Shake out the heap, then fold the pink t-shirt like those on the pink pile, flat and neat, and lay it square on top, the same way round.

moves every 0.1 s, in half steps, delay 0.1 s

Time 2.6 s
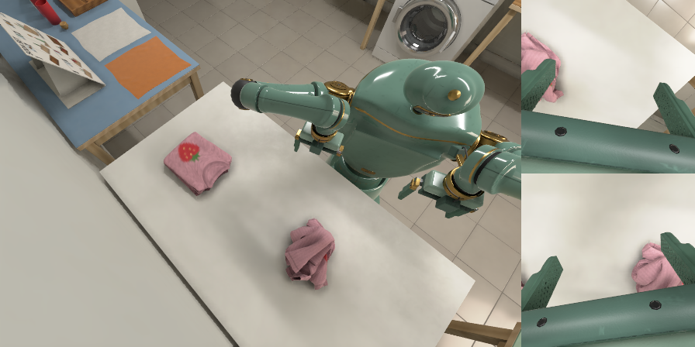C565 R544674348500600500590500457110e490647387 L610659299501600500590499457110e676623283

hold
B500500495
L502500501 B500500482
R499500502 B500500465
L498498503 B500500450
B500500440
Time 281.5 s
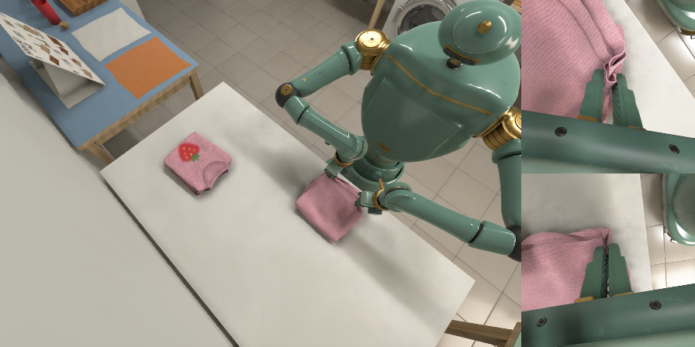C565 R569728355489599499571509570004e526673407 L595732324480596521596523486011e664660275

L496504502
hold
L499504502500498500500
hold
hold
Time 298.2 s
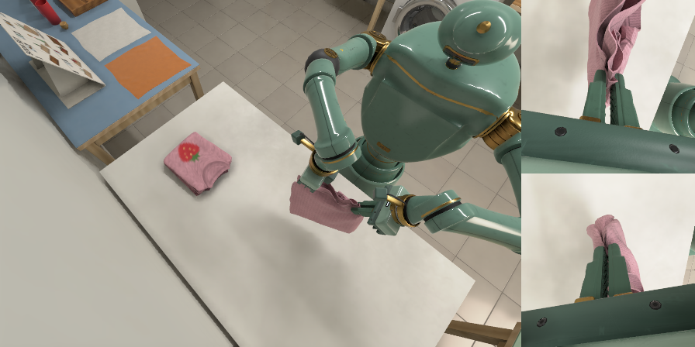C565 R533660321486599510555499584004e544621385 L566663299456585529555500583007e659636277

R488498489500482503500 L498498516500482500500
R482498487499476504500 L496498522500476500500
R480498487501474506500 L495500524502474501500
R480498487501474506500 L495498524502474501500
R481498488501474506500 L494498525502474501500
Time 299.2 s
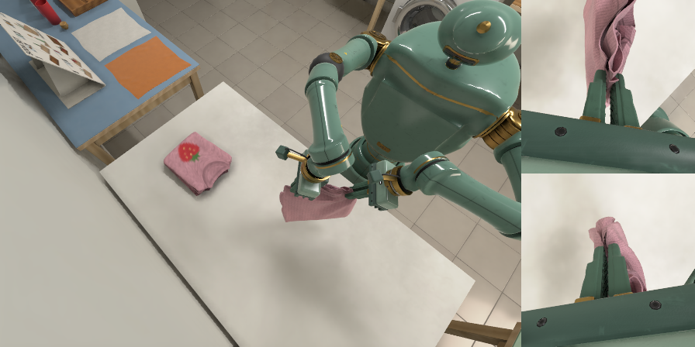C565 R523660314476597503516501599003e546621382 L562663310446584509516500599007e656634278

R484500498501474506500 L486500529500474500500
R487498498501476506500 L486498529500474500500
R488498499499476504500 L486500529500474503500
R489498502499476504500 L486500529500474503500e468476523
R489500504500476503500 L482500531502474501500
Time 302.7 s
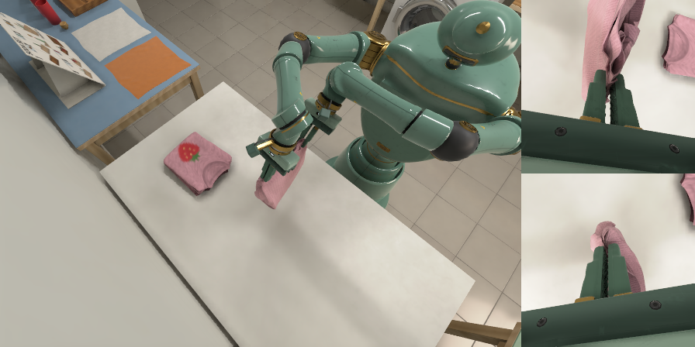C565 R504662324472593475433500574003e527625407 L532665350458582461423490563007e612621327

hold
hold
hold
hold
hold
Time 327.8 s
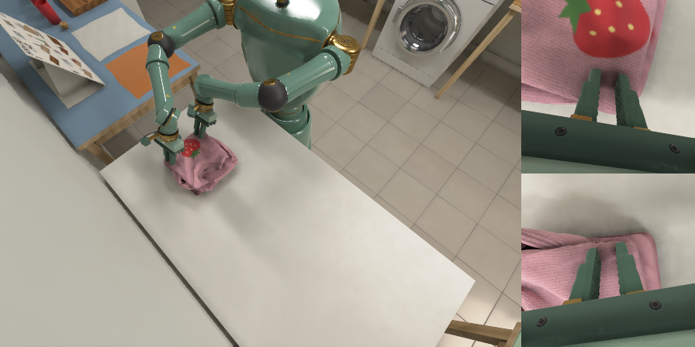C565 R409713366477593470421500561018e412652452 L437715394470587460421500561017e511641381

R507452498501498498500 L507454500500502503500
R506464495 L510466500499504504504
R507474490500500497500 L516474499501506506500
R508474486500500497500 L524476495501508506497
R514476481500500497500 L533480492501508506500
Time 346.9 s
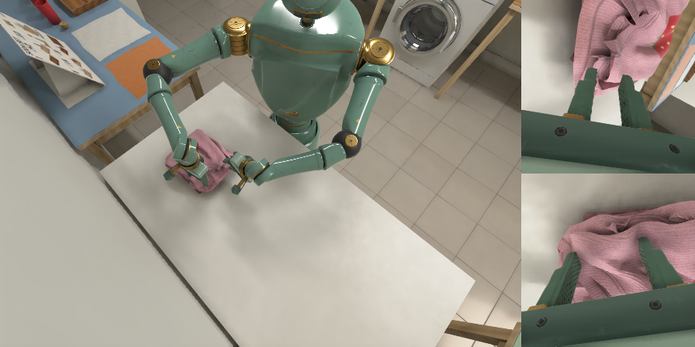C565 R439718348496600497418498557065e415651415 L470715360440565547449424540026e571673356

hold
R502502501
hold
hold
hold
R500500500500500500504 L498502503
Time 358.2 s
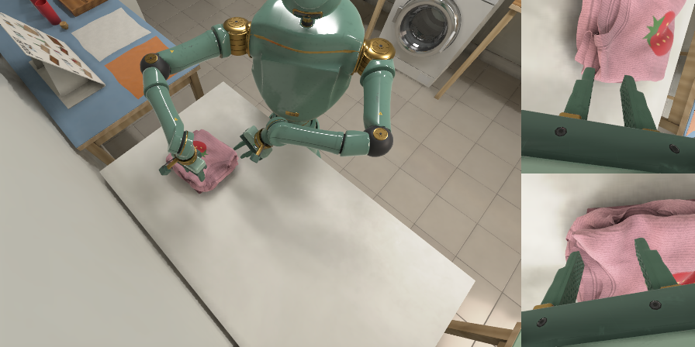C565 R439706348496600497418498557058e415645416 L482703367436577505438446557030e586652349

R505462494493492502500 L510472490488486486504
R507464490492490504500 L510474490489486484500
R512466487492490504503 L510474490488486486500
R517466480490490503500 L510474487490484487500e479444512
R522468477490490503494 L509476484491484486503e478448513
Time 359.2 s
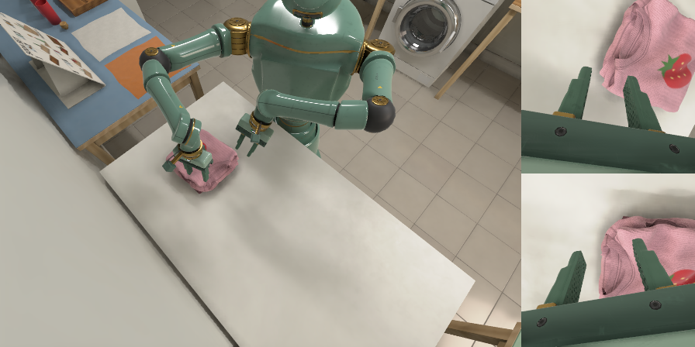C565 R449689337493598481409501541050e421638409 L487690359462588473414476544041e575628355

R546478452490490503500 L505484476491484486500
R551480448489490504500 L503486475491484486500
R552482447489488504497 L501486476490486487504
R557486443490488503507 L499488474488486486500
R557490443490490503500 L499492474488486486500
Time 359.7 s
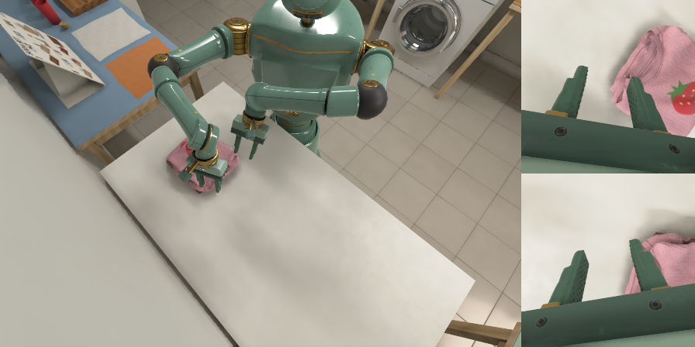C565 R460684324491596473405501532047e430636401 L487686353476589462407489535045e569622359

R547494453492492504500 L498496479493488490500
R533496465493494502500 L498496483495490494500
R519498482 L499498492
R506500495497498500503 L500498500498500499504
L502498501498500499500
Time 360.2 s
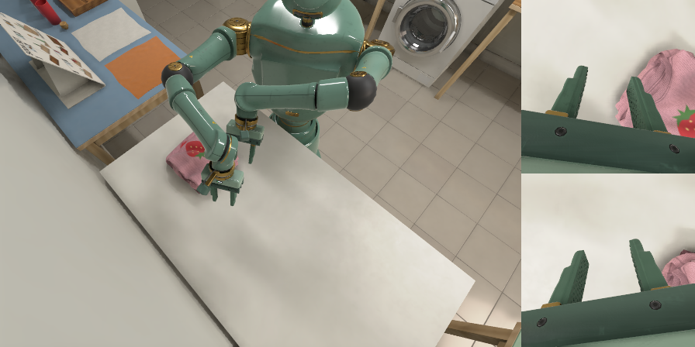C565 R471683313491594467404500526047e440636393 L487685348487588455403499526045e563620363

R500498503500500500496
L500500500500500500497
hold
R500500500
hold
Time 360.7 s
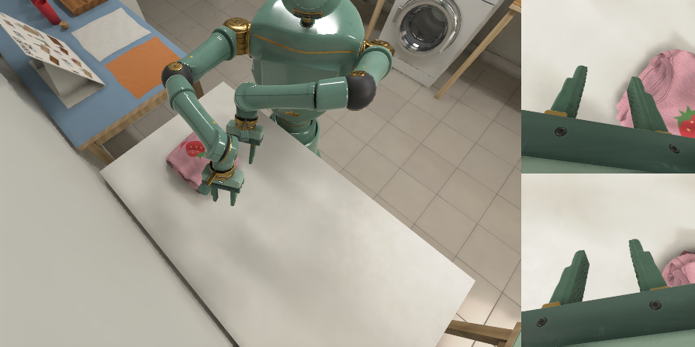C565 R471683313491594467403500526046e440636393 L487685348488588455403500526046e563620364

hold
B500500499
B498497491
B494491476
B489485459
L494498508 B485480446
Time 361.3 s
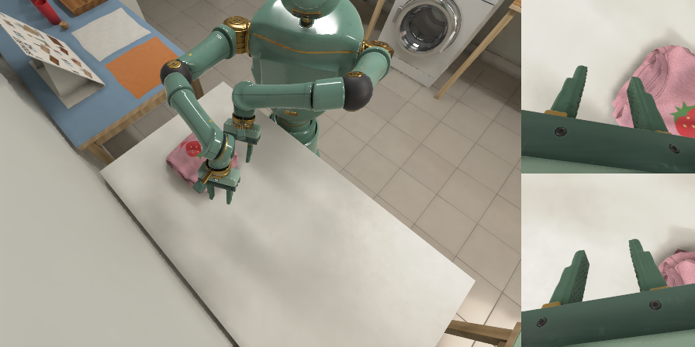C565 R463683318489594468405500531046e433636403 L480685352485588456405500531046e553620366

B483477437
B482476434
B482477435
B484479441
B488483453
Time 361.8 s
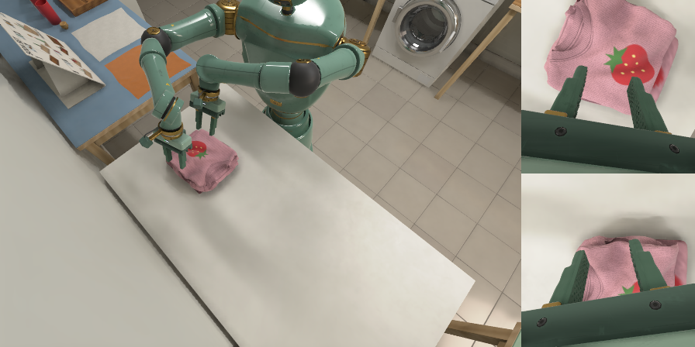C565 R425683351483594470413500550046e416636436 L449685381477588459413500550046e527620377

B492488468
B496494485
hold
hold
hold
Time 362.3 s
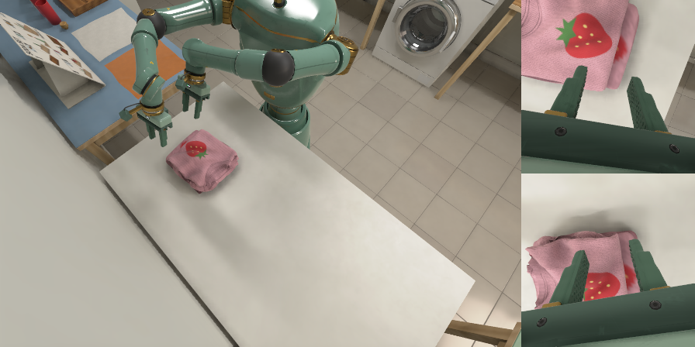C565 R410683369480594472419500558046e410636455 L437685396473588462419500558046e514620384

hold
hold
hold
R502510501498500499503 L500510500500500500503
R501522506498500499497 L497522500498500499497
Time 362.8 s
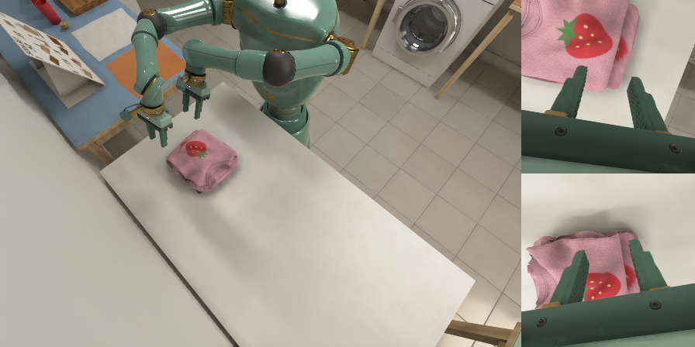C565 R411683369480594472419500558046e409637455 L437685396472588462419500558046e514620384

R500536507498500496500 L494536501498500496500
R500546507496500495500 L494546501498500496496
R501552506496498495500 L494550501495498496500
R502552504496498495496 L497550500495498496500
R502550504496500495500 L497550500
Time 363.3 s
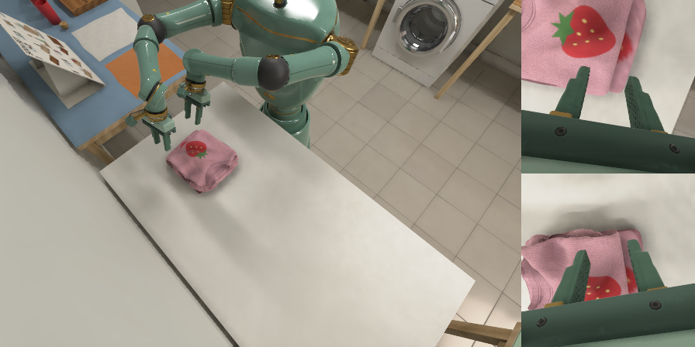C565 R410693370484594470419504558043e407643457 L436695396475588460418504558040e510625385

R502550504495500496500 L498550499498500496497
R503552502495500496500 L500550500
R502552501 L500550503498500499500
R502550501498500499500 L502550501
R503548500498498499503 L503546500
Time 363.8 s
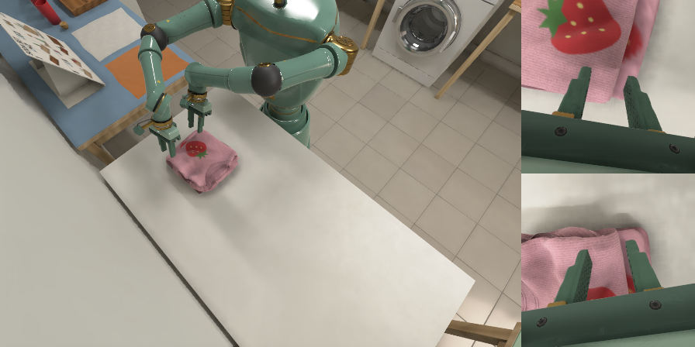C565 R410709370487593467419509558039e405654459 L436711396478588458418507557037e506635387

R503540500 L501536498
R502530501500500500496 L502526501
R502514501 L502514501
hold
hold
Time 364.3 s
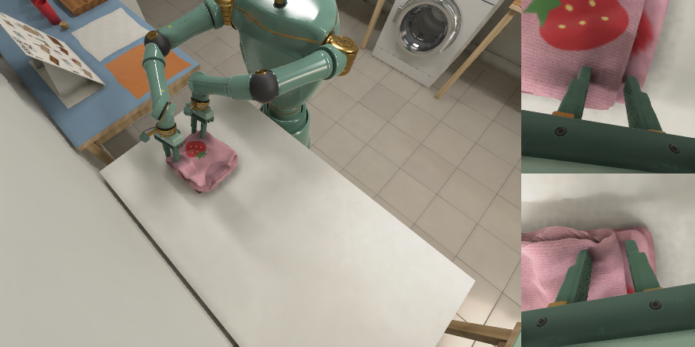C565 R411717370488593466419510557038e405658459 L436719396478588458418507557037e505640387

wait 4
R500500503
hold
hold
hold
R500502500 L500502500
R500502500500500500492 L500502500500500500493
R503502500 L503502500
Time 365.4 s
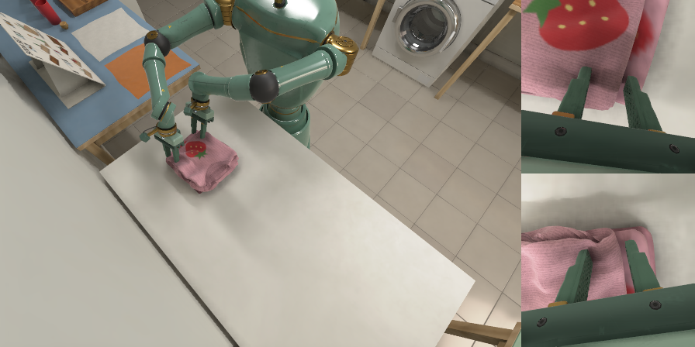C565 R411717371488593466419510557038e405658459 L436719395478588458418507557037e505640387

R504500498500500500492 L506500499500500500492
R504500498 L505500496
R504500498500500500490 L505500496500500500490
R505500496500500500490 L505500496500500500490
R505500496500500500495 L505498496500500500493
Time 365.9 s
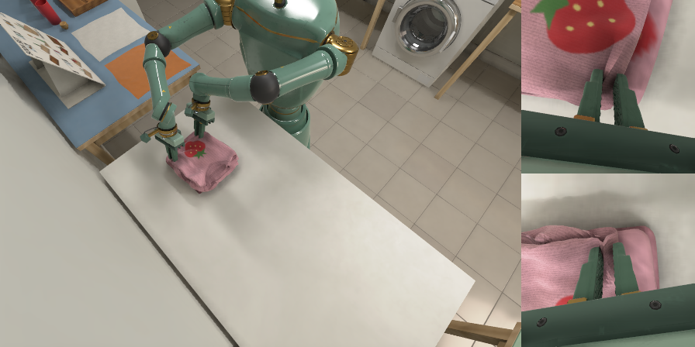C565 R412717370488593466419510557013e406658458 L437719395478588458418507557013e505639386

R507500498 L505500496500500500493
R505500496500500500495 L504500498
R505500496 L505500496
L505500496
R504500498 L504500498498498499490
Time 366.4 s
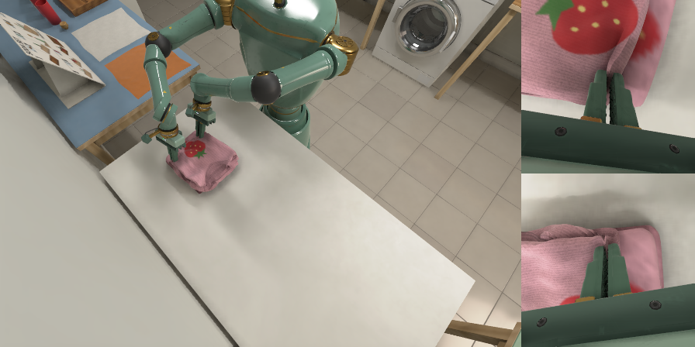C565 R413717369488593466419510557003e406658457 L438719394478588458419507558006e506639385

hold
L502500501500500500500
hold
L501500498
hold
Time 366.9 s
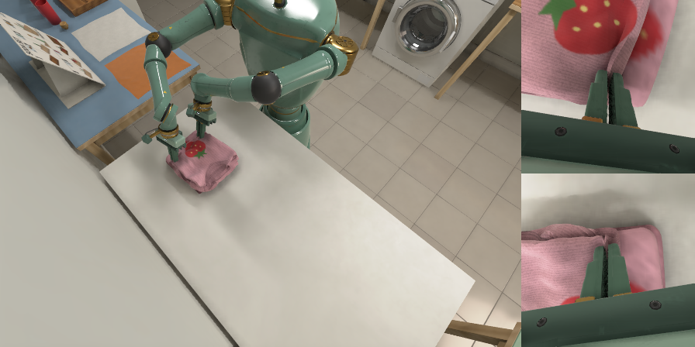C565 R413717369488593466419510557003e407658457 L438719394478588458418508557004e506639385

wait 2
R500498500 L500498500
R499494502 L499494502
R498490503502500501500 L498490503
R495490504 L496490505
R493494502 L492494507
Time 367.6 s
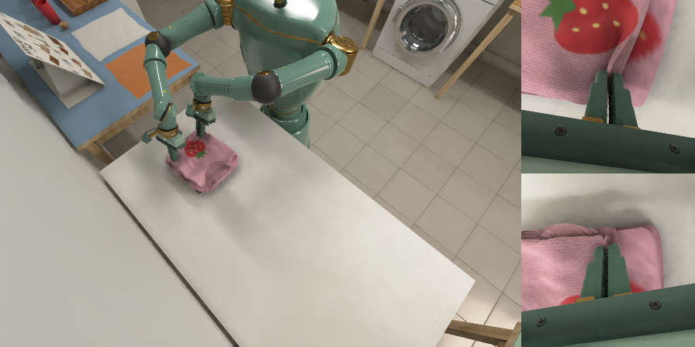C565 R413716369488594467419510557003e406657457 L438718394479588458418508557004e506638385

R490496503 L491498508
R489498504 L491498508
R488498506 L490498507
R488500506 L490500507
R488500506 L488500509
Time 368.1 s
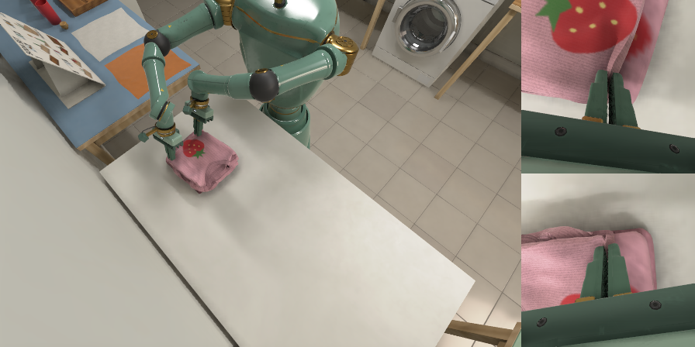C565 R410715370488594467419509557003e406657458 L435717396479588458418508557004e505639388

R489500504 L490498507
R492498504 L494498505
L498498503
hold
hold
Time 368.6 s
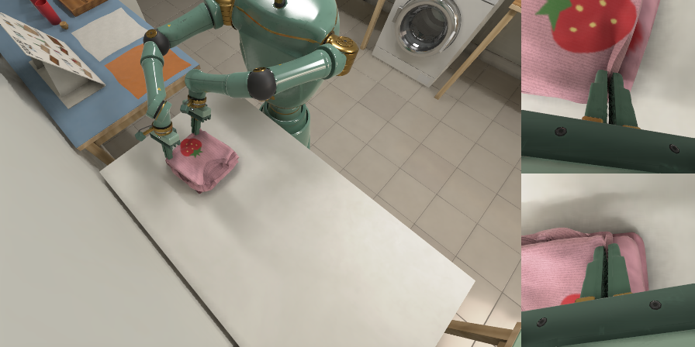C565 R408715371488594467419509557003e405657460 L433717397479588457418508557004e503640390

hold
hold
L500500503
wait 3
R499500502 L499500502
R496500502 L496500502
R492500504 L495500504
R491502506 L495500504
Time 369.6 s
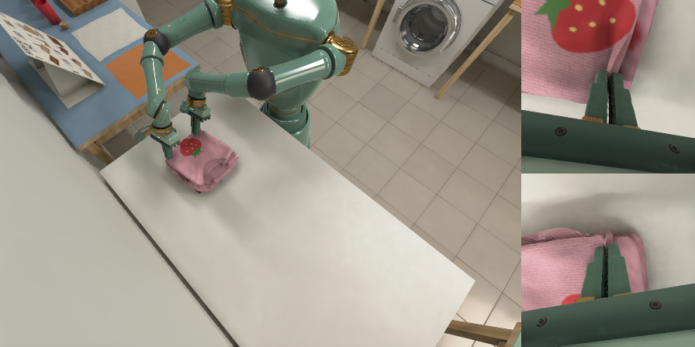C565 R407716371488594467419509557003e405657460 L432717397479588457418508557004e502640391

R491502506 L495502504
R491500506 L493502502
R492500504 L495500504
R495500504 L496500502
L499500502
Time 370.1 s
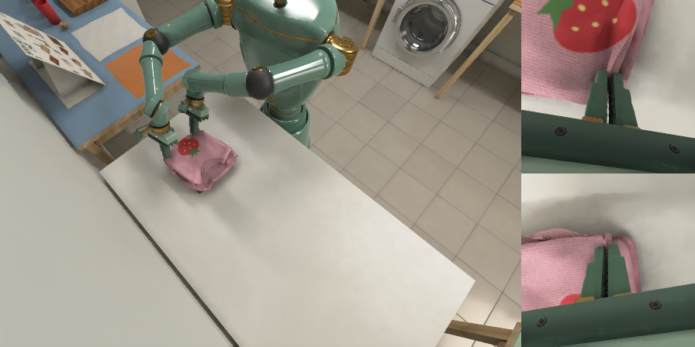C565 R405716372488594467419510557003e404657461 L431718398479588457418508557004e502641392

hold
hold
hold
R499500502500500500515 L498500503500500500514
R495500504500500500514 L496500505500500500513
R494500505 L496502505
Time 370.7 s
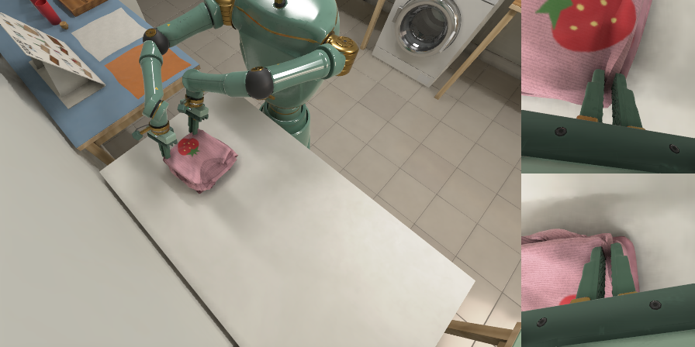C565 R404716373488594467419510557018e404657461 L430718398479588458418508557018e501641392

R496500505500500500507 L495500504500500500506
R496500505 L495500504
R495500504 L496500505
hold
hold
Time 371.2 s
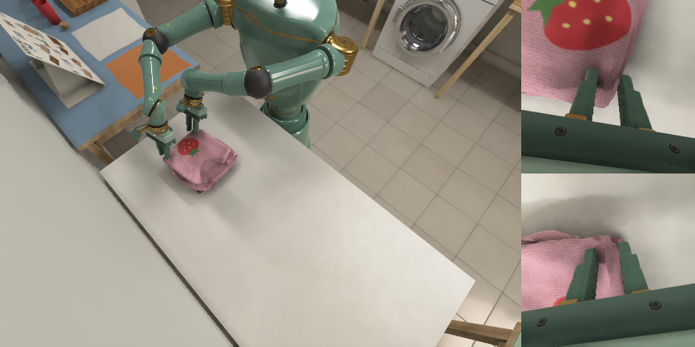C565 R403717373488594467419510557024e403657462 L429718399479588458418508557023e500642394

R498494503 L498494503
R495488506 L495488504
R496482505 L496480505
R500476500 L500476503
R504468498 L503470500
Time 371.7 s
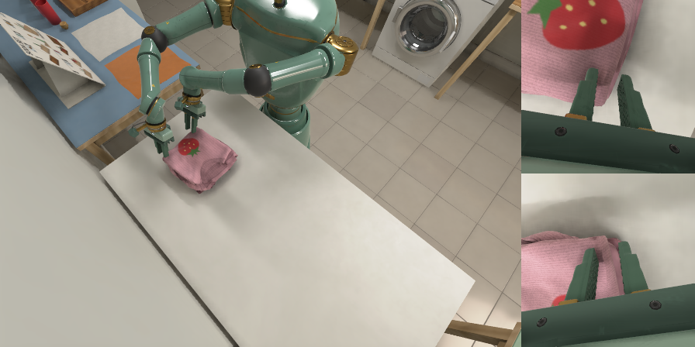C565 R402714374488594467419510557024e403656463 L428715400479588457418508557023e500641395

R507464498 L505464496
R512464494 L510464493
R516466489 L516466489
R518470486 L520472487
R518480489 L520480487
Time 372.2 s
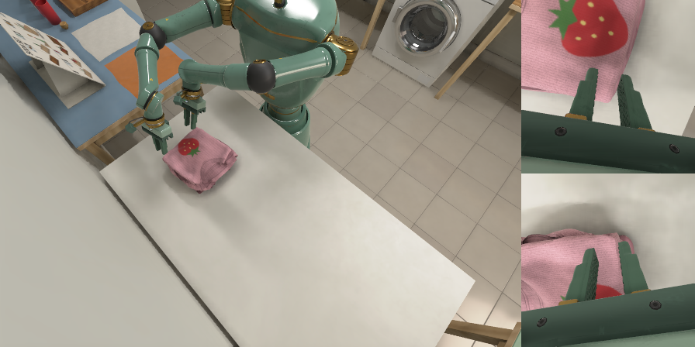C565 R404705372488594467419510557024e403652462 L431707398479588458418508557023e503635392

R512490494 L512490494
R504496498 L504496498
hold
hold
R507498488499500502505 L520498497504500498505
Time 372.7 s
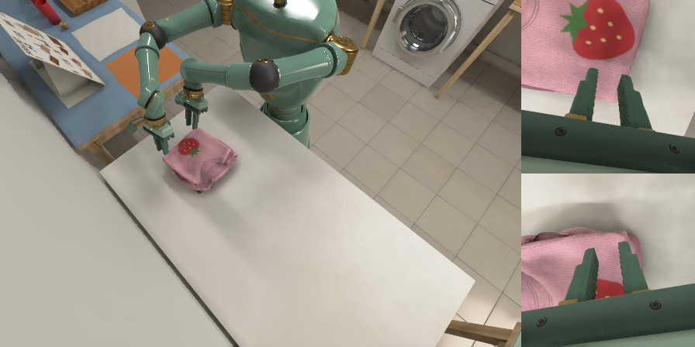C565 R406703371488594467419510557024e404650460 L433705397479588458418508557023e505632390

R511496471499500502517 L540496493509500494514
R519496452500500503500 L564494488515500494500
R523494442499500504512 L581496485520500493509
R525494436 L589494484522500491500
R525494436496500505511 L591494485523500489509
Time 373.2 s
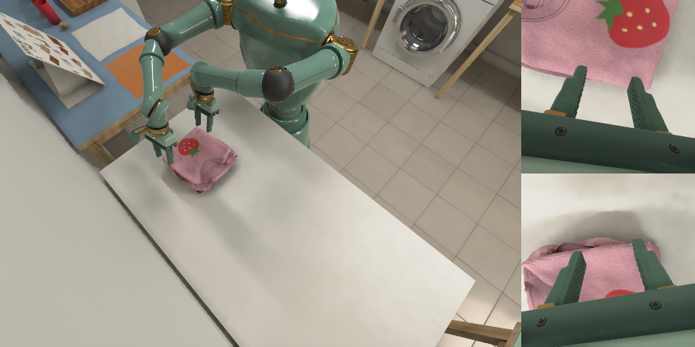C565 R411702358486593467418508557053e413650448 L450704394484594471419504558046e518629375

R525494436 L590494487521500488500
R524494438496502505506 L588494486521500488504
R520494450 L571494488519500492500
R515496464 L552496491513500492500
R506498482 L527500497506500495500
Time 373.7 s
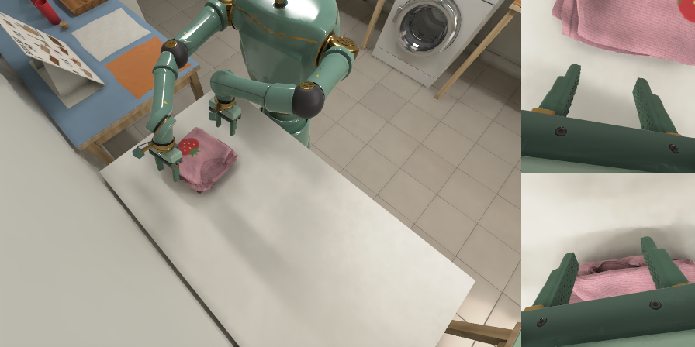C565 R416701343483592465419507558070e430650434 L470702391491599487419500559059e535629363

R501498496 L509500502
L500500503501500498500
hold
L502498501
hold
hold
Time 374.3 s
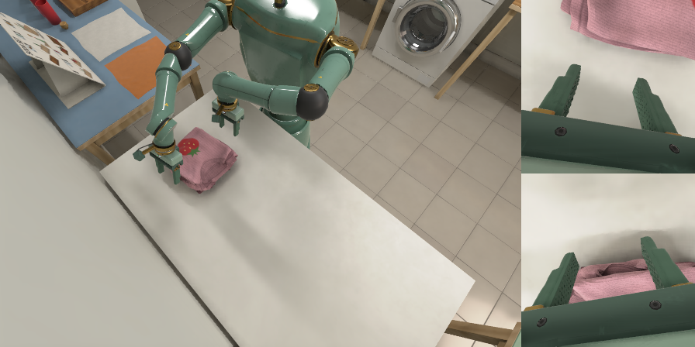C565 R417701343483592465419507558070e431651434 L471702391492599489419500559059e536629363

R503508500 L498510499501500498500
R504518498500498497500 L497522498505500496500
R505530496501498496500 L497534498510500493500
R507538498502498494500 L495542496512500491500
R507542498500498493500 L495546496512500491500
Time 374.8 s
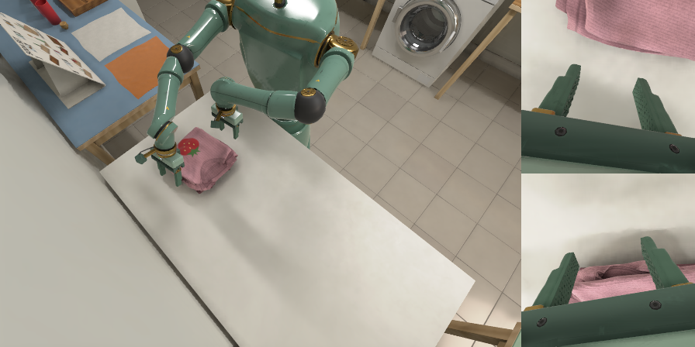C565 R417708342486593465418509557070e433654433 L470709390497600495419500559059e534635362

R504544501499500494500 L495546496510500493500
R503546502500500497500 L495546496
R503546502 L496544495
R503536502 L498536496
R504526505 L500526497
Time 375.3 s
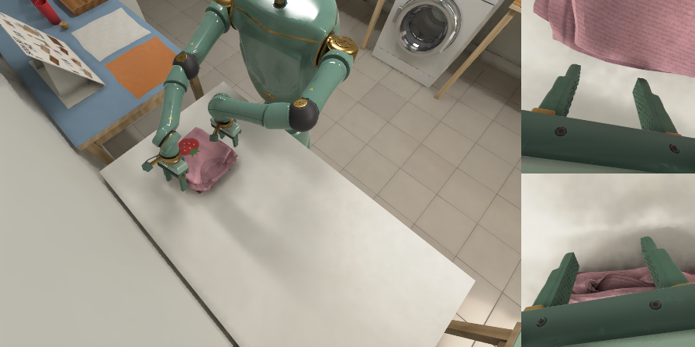C565 R418720342489593465418511557070e435661432 L469722389500600500419500559059e531643362

R504514508503500500500 L497512498
R504504511506500499500 L495502496
R507498510506500499500 L496498495
R509498512507500498500 L496498495
R509498512507500498500 L496500495
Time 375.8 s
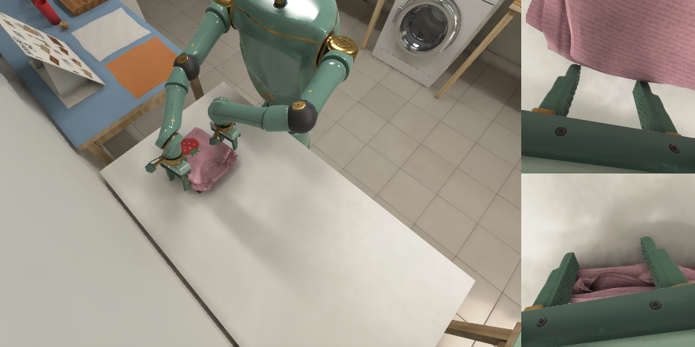C565 R419722344490594469418510557070e435661432 L468723387500600500419500559059e531644362

R509498512508500499500 L496500495
R508498513508500499500 L496498495
R510498513507500498500 L496498495
R510498513507500498500
R508498513508500499500 L498500499
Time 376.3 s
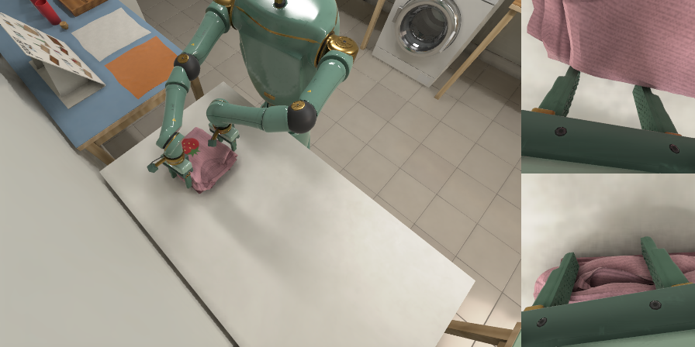C565 R422722347492597475418508557070e436660432 L467723386500600500419500559059e530644362

R509498512508500499500
R507498510
R505500506503500500500
hold
hold
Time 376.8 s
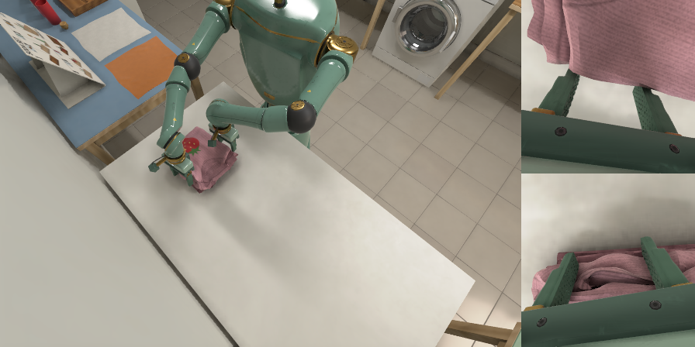C565 R423721349492598480419505558070e437660431 L467723386500600500419500559059e530644363

hold
R500502497497500500500 L500498500
R493502490493500500500
R489500484489498502500
R490500480486498502500 L500498503502502501500
R499498482487500500500
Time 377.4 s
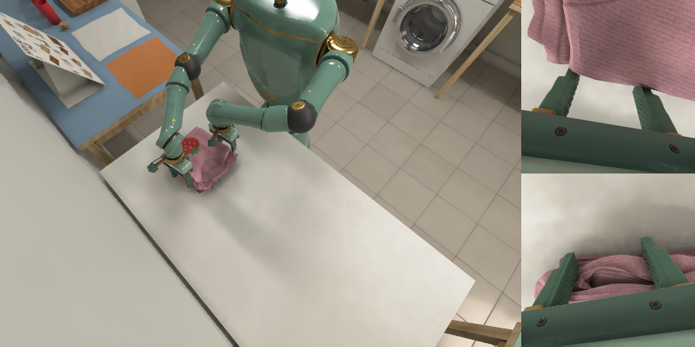C565 R421722347492597475419508558070e436660432 L467723386500600500419500559059e530644363

R509498484490500497500 L502500501
R519498482492500497500
R524498478494500498500
R526496479494498498500
R519496484
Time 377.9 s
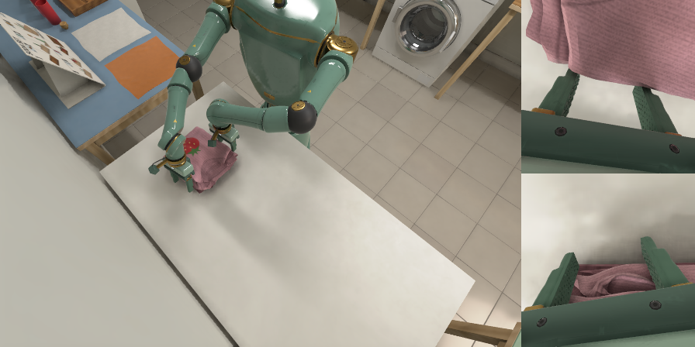C565 R425722341493594467419514556070e439662430 L467723386500600500419500559059e531645362

R509498492498500499500
R504498498
hold
hold
R501496506
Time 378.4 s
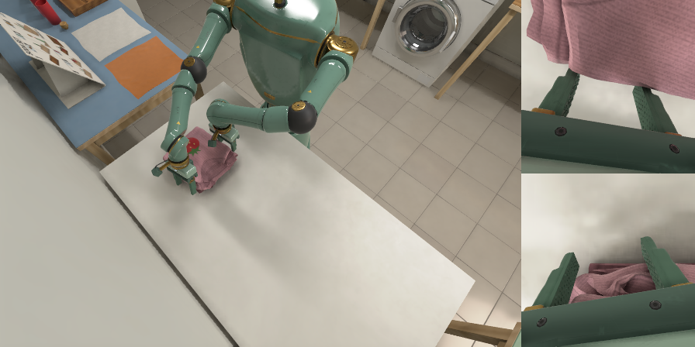C565 R427721339494594465419516556070e442662429 L467723386500600500419500559059e531645362

R503494510503500500500 L500498500497498500500
R505496514506500499500 L499498502
R508498513507500500500
R509498512508500499500 L502500501
R510498513508500499500
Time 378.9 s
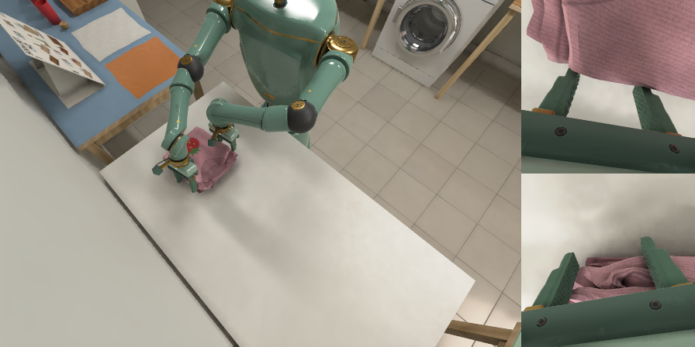C565 R428721342494595469419513556070e440661430 L467723386500600499419500559059e530644362

R509498512508500499500
R507498510
R507498508506500499500
R504498508
hold
